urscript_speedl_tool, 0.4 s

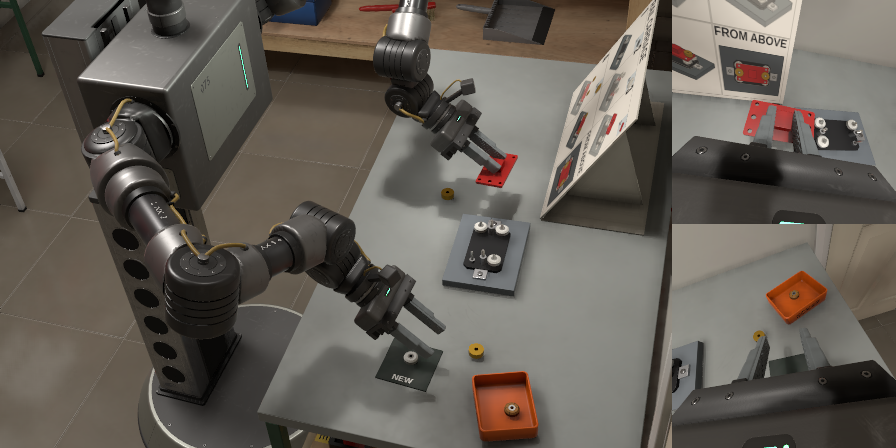R 30 1180 987, 71 62 -33, -43 0 -90, 44. L 182 1148 1380, 73 58 -36, -44 0 -90, 23. Base. Camera 1268, -7 68 73, 99 10 0

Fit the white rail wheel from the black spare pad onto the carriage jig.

speedl(in_tool([-0.119, -0.022, -0.037, 0.01, 0.01, 0.00]), a=5) # right
rq_move(154) # right
speedl(in_tool([0.000, 0.000, 0.000, 0.00, 0.00, 0.00]), a=5) # left
rq_move(216) # left
set_base([0.000, 0.000, 0.000])
